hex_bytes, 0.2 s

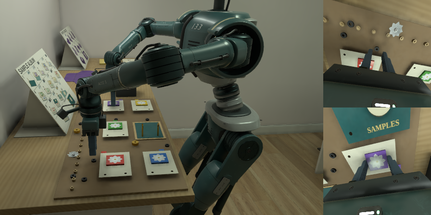R -216 489 1328, -1 100 0, -16 0 99, 55. L -205 473 835, 0 100 0, -15 0 99, 28. Base. Camera 527, 1 36 93, 100 -3 0

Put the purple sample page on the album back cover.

7A7761721800800800889800800800800800800BFA800800800
